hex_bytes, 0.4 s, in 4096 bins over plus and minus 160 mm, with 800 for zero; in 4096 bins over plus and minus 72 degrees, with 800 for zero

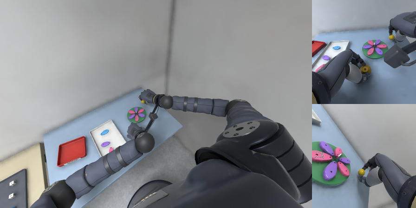R -83 552 507, -26 86 44, -78 -46 43, 9, tips 15 30 124, 15 64 125, 6 45 63, -10 43 56, -22 42 51. L -83 572 308, 22 88 42, 88 1 -48, 15, tips 15 -26 124, 15 -67 125, 6 -44 64, -10 -42 57, -22 -41 52. Base. Camera 587, 0 75 66, 100 0 0

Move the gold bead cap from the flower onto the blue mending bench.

800800800800800800FFF8008008008008008008008008008008008008008008008917F67117F87F6814D458008498117FD7B381080180482E80180782D805806843800800800
